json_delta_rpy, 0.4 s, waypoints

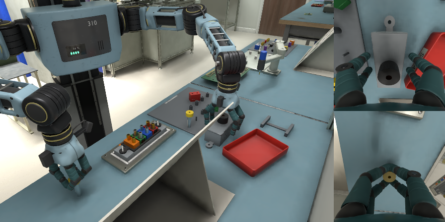R 533 -227 59, 0 0 -100, 90 43 0, 0, tips 19 -3 130, 19 4 130, -19 7 130, -19 -5 131. L 588 259 43, 0 -1 -100, 97 26 -1, 80, tips 18 48 131, 19 -48 131, -19 -48 131, -19 48 131. Base. Camera 997 -270 508, -68 50 -53, 60 80 -2

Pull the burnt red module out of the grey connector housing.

{"right": {"position": {"x": 0.0, "y": 0.1, "z": 0.1}, "thumb": {"thumb_x": 0.1, "thumb_y": 4.6, "thumb_z": -2.3}, "index": {"index_x": 0.0, "index_y": -9.1, "index_z": -4.7}, "middle": {"middle_x": 0.0, "middle_y": -7.7, "middle_z": -3.6}, "ring": {"ring_x": 0.0, "ring_y": 9.2, "ring_z": -4.0}}, "left": {"position": {"x": -11.7, "y": -17.0, "z": 49.0}, "rotation": {"roll": 0.0, "pitch": -0.1, "yaw": -7.4}, "grip": 0.72, "thumb": {"thumb_x": 0.0, "thumb_y": 0.5, "thumb_z": -0.1}, "index": {"index_x": 0.0, "index_y": -0.4, "index_z": 0.0}, "middle": {"middle_x": 0.0, "middle_y": -0.4, "middle_z": 0.0}, "ring": {"ring_x": 0.0, "ring_y": 0.2, "ring_z": 0.0}}, "base": {"forward": 0.2, "left": -0.1, "turn_left": 0.0}}
